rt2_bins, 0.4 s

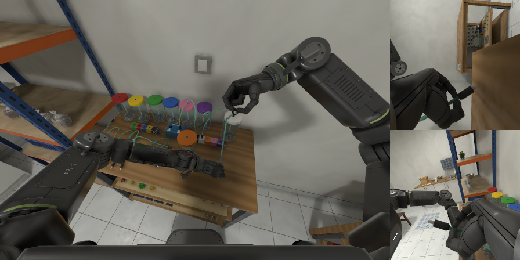R 375 -95 460, -70 41 -58, 50 86 0, 0, tips 15 30 91, 16 44 92, 6 38 52, -9 37 47, -19 36 43. L 393 -121 91, 42 -62 -66, 65 71 -25, 0, tips 15 -29 91, 16 -44 92, 6 -38 53, -8 -36 47, -18 -35 42. Base. Head 0 49. Camera 133 -1 672, 66 0 -75, 0 -100 0

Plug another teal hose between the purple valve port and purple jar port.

0 131 118 119 122 97 131 255 128 128 128 128 128 128 128 128 128 128 128 128 128 128 128 145 156 177 126 128 133 255 128 127 127 129 128 127 128 128 128 128 128 128 128 128 128 128 128 128 128 128
